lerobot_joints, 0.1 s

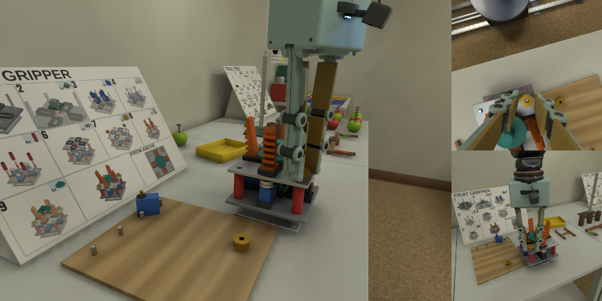R joints 25 41 117 0 22 -156, 647 -281 134, 0 0 -100, 75 66 0, 34. Torso joints 158. Base. Camera 758 120 278, 3 -95 -31, -100 -3 2
{"j1.pos": 24.5, "j2.pos": 40.6, "j3.pos": 117.0, "j4.pos": 0.2, "j5.pos": 22.4, "j6.pos": -156.2, "grip.pos": 19, "t1.pos": 157.7, "forward.pos": 0.0, "left.pos": 0.0, "turn_left.pos": 0.0}

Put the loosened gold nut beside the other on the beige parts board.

{"j1.pos": 23.9, "j2.pos": 40.4, "j3.pos": 117.8, "j4.pos": -3.1, "j5.pos": 20.7, "j6.pos": -143.6, "grip.pos": 22, "t1.pos": 157.7, "forward.pos": 0.0, "left.pos": 0.1, "turn_left.pos": 0.0}
